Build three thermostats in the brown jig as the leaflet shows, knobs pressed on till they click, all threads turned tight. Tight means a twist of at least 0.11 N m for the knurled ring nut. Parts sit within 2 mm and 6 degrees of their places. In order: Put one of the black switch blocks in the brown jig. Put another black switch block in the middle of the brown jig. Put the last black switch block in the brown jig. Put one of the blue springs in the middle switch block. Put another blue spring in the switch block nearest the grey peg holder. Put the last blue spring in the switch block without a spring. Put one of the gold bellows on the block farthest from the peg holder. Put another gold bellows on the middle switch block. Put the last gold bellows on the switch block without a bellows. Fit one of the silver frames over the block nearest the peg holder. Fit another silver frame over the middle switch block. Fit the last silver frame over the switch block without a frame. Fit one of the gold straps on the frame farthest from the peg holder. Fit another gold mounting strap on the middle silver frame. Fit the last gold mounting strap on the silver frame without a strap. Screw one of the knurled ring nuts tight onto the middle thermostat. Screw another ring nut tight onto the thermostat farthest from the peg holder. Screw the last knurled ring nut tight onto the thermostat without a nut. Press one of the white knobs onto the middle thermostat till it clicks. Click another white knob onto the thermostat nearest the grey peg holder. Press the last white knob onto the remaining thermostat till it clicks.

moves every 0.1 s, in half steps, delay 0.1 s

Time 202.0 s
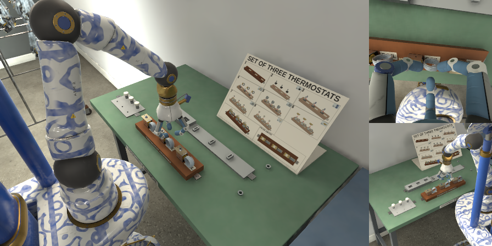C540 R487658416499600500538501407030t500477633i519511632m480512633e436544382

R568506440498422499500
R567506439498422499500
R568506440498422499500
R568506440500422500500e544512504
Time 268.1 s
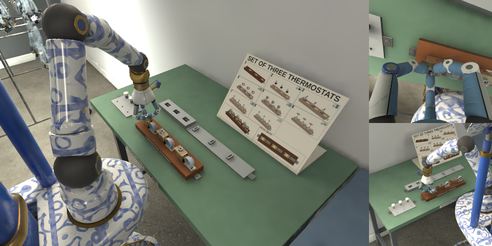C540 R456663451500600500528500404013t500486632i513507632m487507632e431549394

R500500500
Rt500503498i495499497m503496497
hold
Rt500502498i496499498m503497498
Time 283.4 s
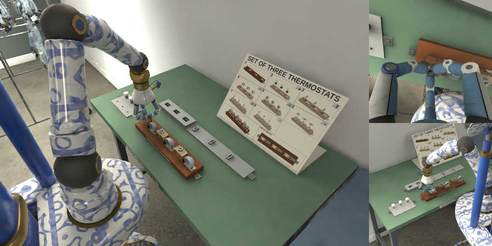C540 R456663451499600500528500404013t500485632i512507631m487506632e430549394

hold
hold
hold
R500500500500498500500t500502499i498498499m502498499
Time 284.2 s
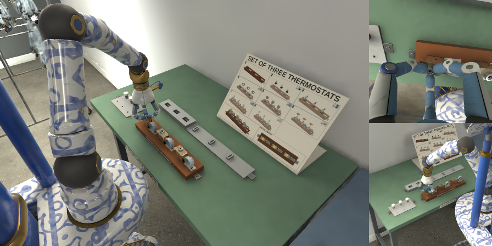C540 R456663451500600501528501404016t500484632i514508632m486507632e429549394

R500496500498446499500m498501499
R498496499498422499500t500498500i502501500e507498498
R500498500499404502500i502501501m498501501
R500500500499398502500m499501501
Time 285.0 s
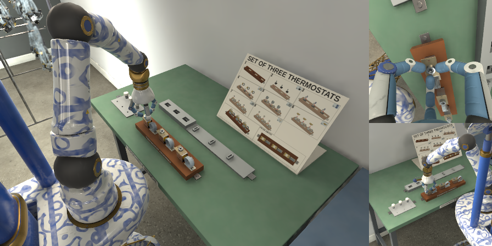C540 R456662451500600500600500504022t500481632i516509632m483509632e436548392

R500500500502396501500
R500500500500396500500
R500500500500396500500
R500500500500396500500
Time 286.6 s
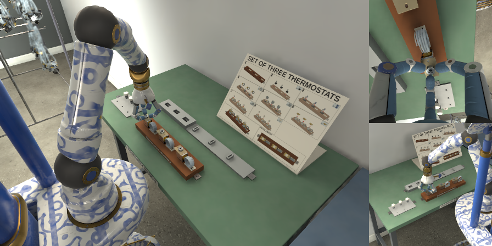C540 R456662451501600500400501496022t500481632i516509632m483509632e452549388

R500500500502396501500e517504496
R502500501503396500500
R500502500501400498500
R500502500500414500500
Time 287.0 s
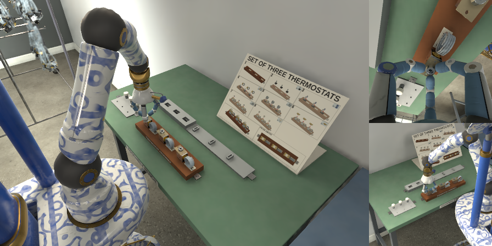C540 R456663451501600500432500427022t500481632i516509632m483509632e456550387

R500502500502434501500
R500502500502462501500
R500500500500486500500
hold
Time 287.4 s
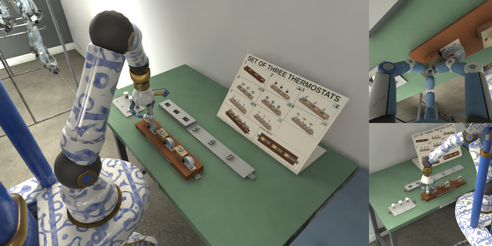C540 R456663451500600500458500409022t500481632i516509632m483509632e459551386

hold
R500500497500504500500t500503500i498499500m503499500
Rt500505500i496498500m504498500
R500500500500506500500m504498500
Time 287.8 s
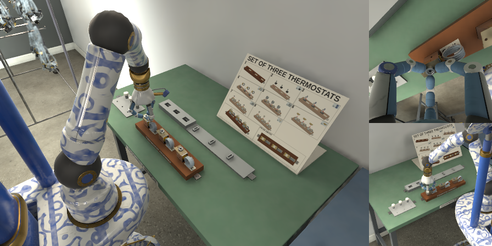C540 R456663451500600500457500410018t500484632i515508632m485508633e459551386

R500500500500512500500t500501500i496498500m504498500
R500500500500530500500i499499499m501499499
R500500500500552500500t500502498i496498497m503498497
R500500500500576500500t500505497i494497495m506496495
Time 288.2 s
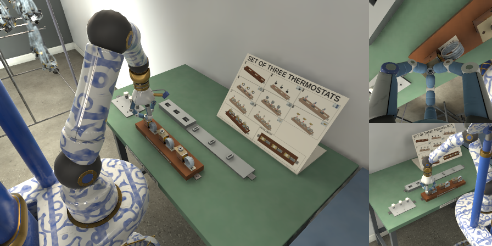C540 R456663451500600500438500422015t500484632i513507632m487508632e457551387

R500500500498592499500t500504498i495498497m505497497
R500498500497600500500i495498497m504497497
R500500500499604502500t500504498m505496497
R500500500500602500500i494498497
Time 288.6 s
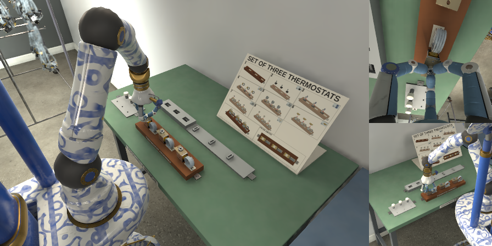C540 R456663451500600500401500484013t500485632i512507631m488507632e452550388

R500500497500600500500
R500500497499602502500
R500500500499604502500
R500500500498600499500
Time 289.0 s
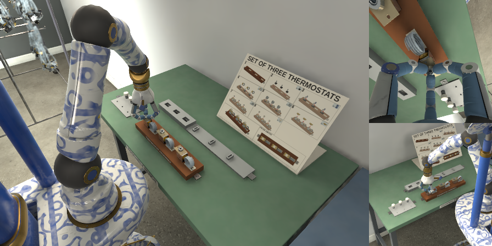C540 R456663451500600500418500557013t500486632i512507632m488507632e448549389

R500500500498600499500
R500500500500602500500
R501500498500602500500
R501500498500602500500
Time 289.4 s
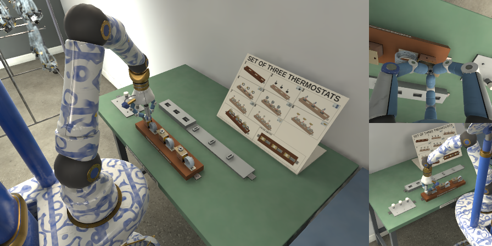C540 R456663451500600500479500598012t500486632i512507632m488508632e444549390

R500500500499602502500m504495497
R500500500499602502500
R500500500500600500500
R501500498500586500500
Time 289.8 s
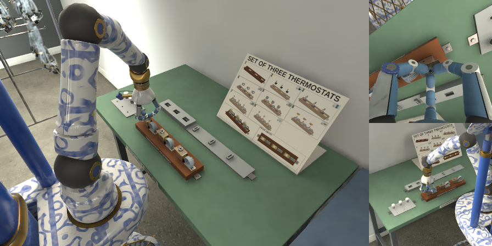C540 R456663451500600499553501585012t500486632i512507632m488507632e441549391

R501500498500566500500
R500500500500536500500
R498500499500512500500
Rt500502498i497499498m502496498
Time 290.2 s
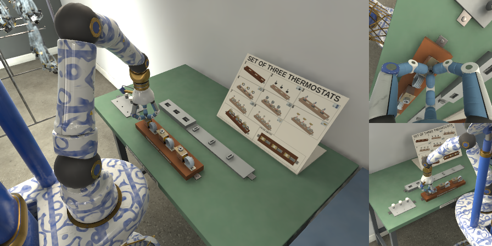C540 R456663451500600500576501565012t500486632i512507632m488507632e439548392

hold
Rt500504497i494497497m504495497
Ri494497496
R500500500500504500500i494497497
R500500500500526500500i494497496m505496496
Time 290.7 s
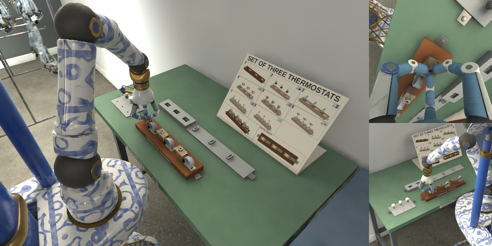C540 R456663451500600500576501564012t500486631i512507632m488506632e439548392

R500500500500552500500t500505497i493497496m506495496
R500500500500578500500t500506497i492496495m506495495
R500500500500596500500t500506496m507494495
R500500500500602500500t500507496i491496494m508494494
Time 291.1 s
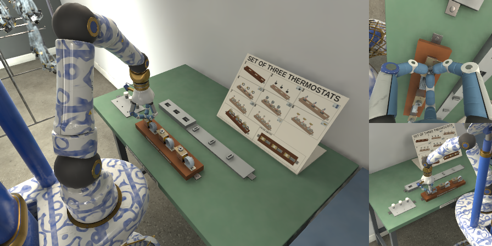C540 R456663451499600500597501524012t500486631i513506632m488506632e437549392

R500500500500604500500i490495493
R500500500500604500500t500508495i489495492m509493493
R501500498500604500500i488495492
R501500498498606499500i487494491m510492492e472504508
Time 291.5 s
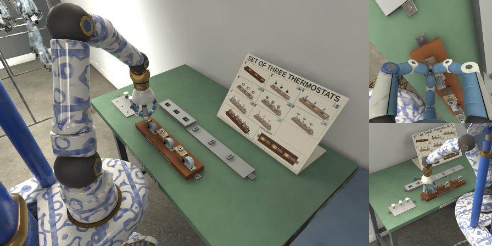C540 R456663451499600500586501449012t500486631i513506632m488507632e433549393

R500500500498600499500t500509494i486494490
R500500500501586498500i485494489m510490491
R501500498501568498500t500510493i483495488m510488490
R500500500500538500500t500511493i482497488
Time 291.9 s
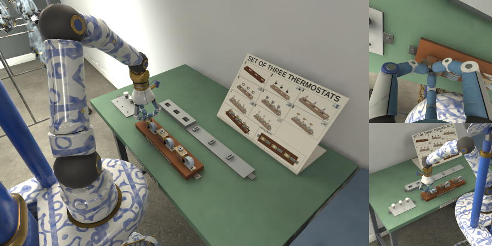C540 R456663451500600501534501406013t500486631i515503632m490509632e428549394

R500500500i481497487m510486489
R500500500500502500500t500511492i480497486m511485488
Rt500512492
Rt500509494i485495490m511491491
Rt500503498i494499497m503496497
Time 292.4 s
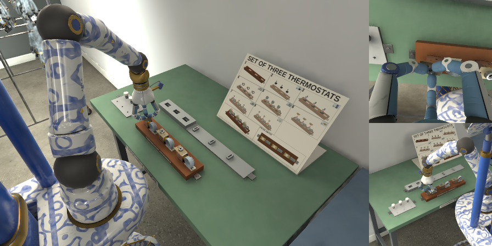C540 R456663451500600500524500403013t500486631i515503632m490509632e428550395

Rt500499500i501500500m499500500
Rt500498500i501501500m499501500
Rt500498500i502502500m498501500
Rt500497500i502502500m497501500
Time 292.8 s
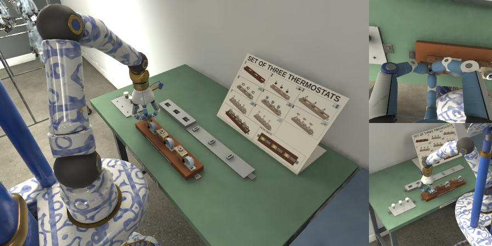C540 R456663451500600500523500403015t500484631i516503632m489510632e428550395

Ri503502500m497501500
Ri502502500m497501500
Rt500499501i500503501m497500501
Rt500499501i499503500
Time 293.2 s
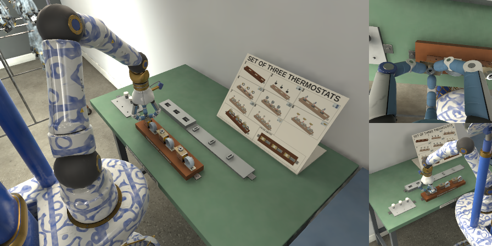C540 R456663451500600500523500403021t500482632i518507633m485511632e428550395

Rt500499501i499503500m498499501
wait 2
R501486498
R500474497
R498470499
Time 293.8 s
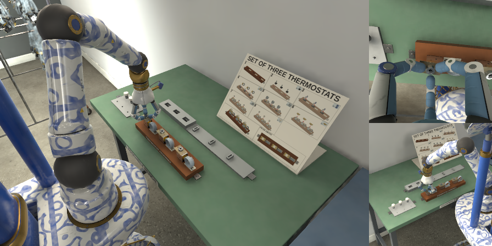C540 R456661451500600500523500403022t500481633i517509632m484510633e428549393

R500474500
R502484501
hold
hold
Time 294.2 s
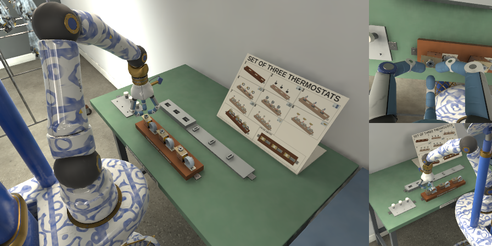C540 R456656451500600501523501403022t500481633i517509632m484510633e428548391

Rt500499500m499500500
Rt500492506i506504506m493504506
Rt500478513i523514515m477513515
Rt500455515i539523515m462522515
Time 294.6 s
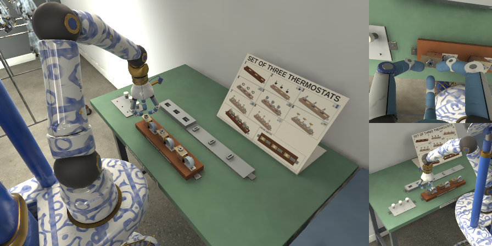C540 R456657451500600500523500403041t500471640i525514640m475514640e428548391

Rt500449508i545526507m456526507
Rt500463500i533519499m467519499
Rt500481497i517510497
hold
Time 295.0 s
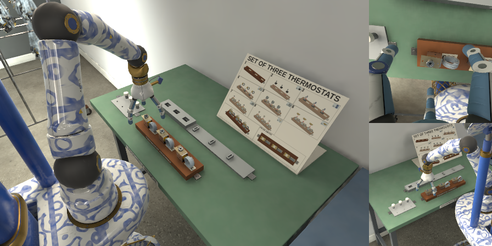C540 R456657451500600500523500403142t500420647i569540647m431540647e428548391

hold
hold
R498500506t500506500i498499500m502499500
R495500512500496500500t500512500i493496500m507496500
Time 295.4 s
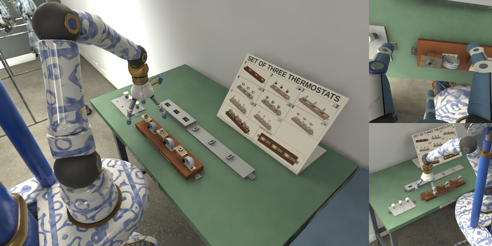C540 R456657451500600500523500403142t500419647i570541647m430541647e428548391

R491500516500494500500t500512500i490494500m510494500
R491500519500494500500t500509500i491495500m510494500
R490502523500492500500t500506500i491495500m510494500
R488502529500490500500t500505500i491495500m510494500
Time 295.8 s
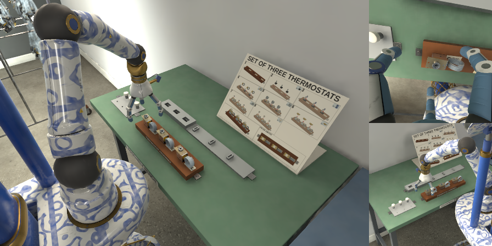C540 R454657455500600500528500404118t500433647i558534647m442533647e427549394

R485502535500488500500t500505500i491495500m510494500
R484504537500488500500t500506500i491495500m510494500
R484504537502488501500t500507500i491495500m510494500
R484502537502488501500t500507500i491494500m510494500
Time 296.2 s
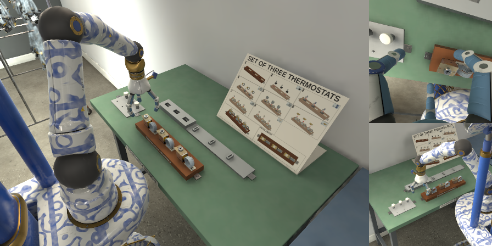C540 R451658463500600500537500407095t500441647i547527647m455526647e426552399

R484502537500488500500t500508500i490494500m510494500
R483504538500488500500t500508500i490494500m510494500
R483504538502488501500t500508500i490494500m511494500
R484502537502486501500t500508500i489494500m511494500
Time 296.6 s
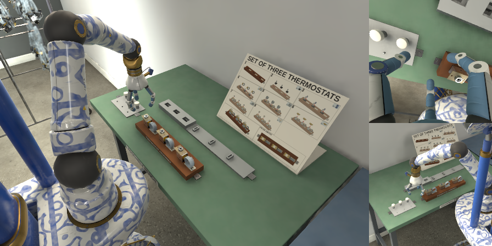C540 R447658471500600500545500411070t500451647i536520647m467519647e426556405

R484504537500486500500t500512500i489494500m511494500
R484504537501488498500t500512500i490494500m505497500
R484504537501488498500t500513499i495497499m504498499
R485504535502488501500t500510499
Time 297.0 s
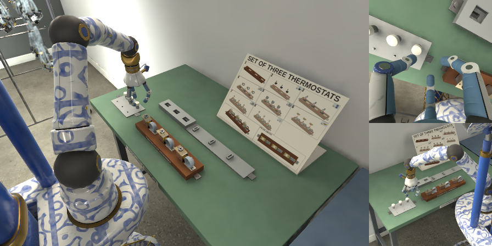C540 R443659479501600500554500416044t500465647i524514647m476514647e425561410

R487504531502490501500t500510497i486492494m514492494
R488504526500492500500t500501500i499499500m501499500
R490504523500492500500t500501500i499500500m501499500
R493506518502494501500t500514495i486492493m513492493
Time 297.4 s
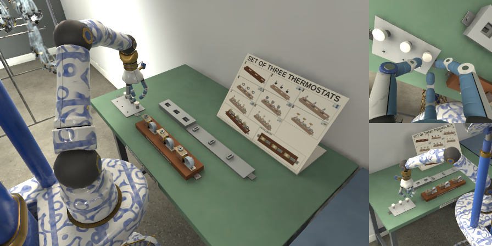C540 R441660486500600500560500420033t500472646i520511645m481511645e424565414

R498506509t500500501i503502502m496502502
R499508502t500501500i500500501m500500501
Rt500495503i510506504m490506504
hold
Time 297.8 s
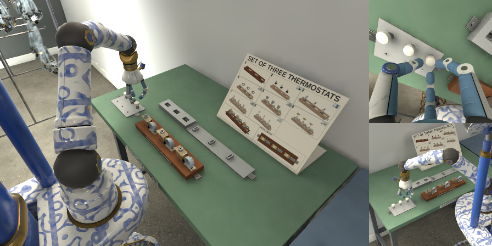C540 R440661487500600500560500420028t500476645i518510645m482510645e425566415

hold
hold
R501516498t500502500i499499500m501500500
R500530497t500503499i496498499m504498499
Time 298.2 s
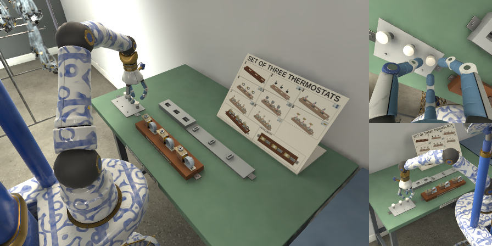C540 R440663487500600500560501420034t500475647i522513646m478513646e425566415

R501530498t500502500i499499500m501499500
R501522498t500502499i498499499m502499499
R500512500t500505499i494497498m506497498
Rt500499501i501500501m499500501
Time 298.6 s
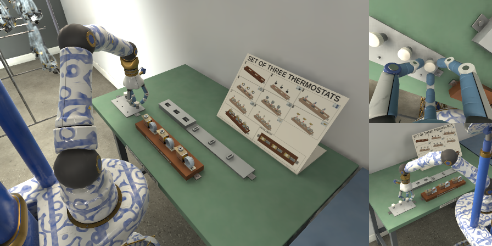C540 R440668487500600500560500420027t500479646i518511645m482511645e425568417

Rt500498501
Rt500501501i501500502m499500502
Rt500505500i496498500m503498500
Rm505498500
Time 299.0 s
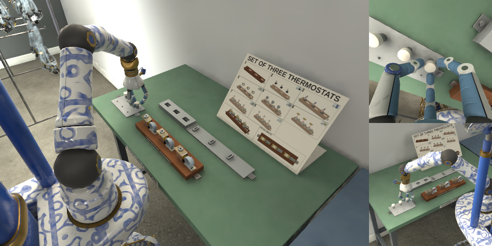C540 R440668487500600500560501420026t500480647i518510647m481510647e425568417

Rt500502500i497499500m503499500
Rt500503499i496498498m504498498
Rt500506497i491495496m508495496
hold
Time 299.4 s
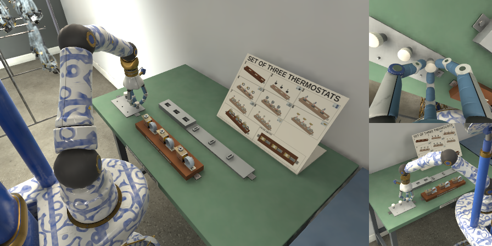C540 R440668487500600500560501420020t500482646i516509646m484509646e425568417

hold
R501482498i493496497
R501464498
R504448493
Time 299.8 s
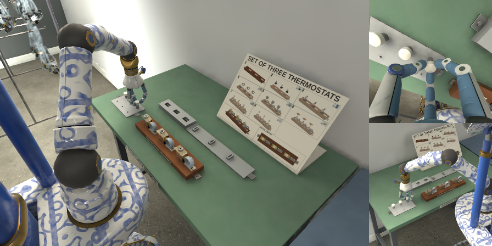C540 R440664486500600501560501420020t500483646i516509646m484509646e425566415

R509442484
R523444459
R536450434498502499500
R545464417498504499500
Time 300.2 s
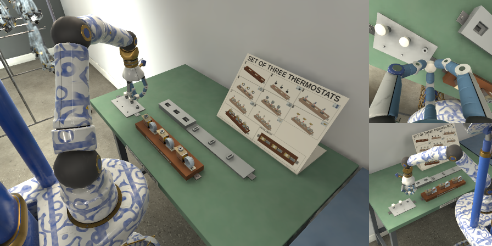C540 R445652478500600501560501420020t500483646i516509646m484509646e426557406

R548478414
R549486413497502500500
R552488410497504500500
R552488410
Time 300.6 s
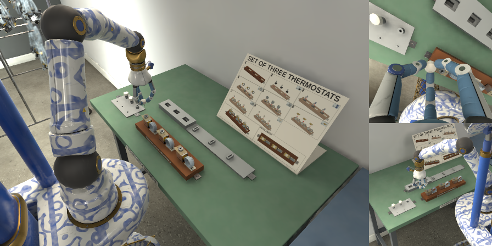C540 R456649459500600501558501419020t500483646i516509646m484509646e430548392

R549490410497502500500
R552490410498504499500
R552490410498504499500
R549492413
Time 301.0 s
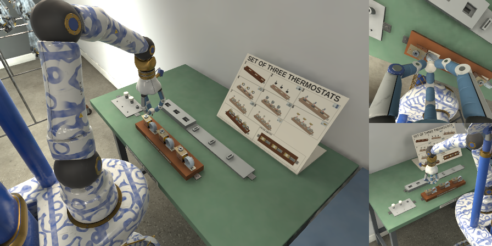C540 R467647440500600501556501417020t500483646i516509646m484509646e434543379

R544500422497502500500
R532514445
R515524473497502500500
R505518491
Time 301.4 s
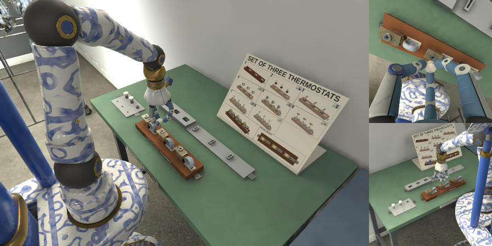C540 R474649428499600500555500417020t500483646i516509646m484509646e435541373

hold
hold
hold
hold
R500500500
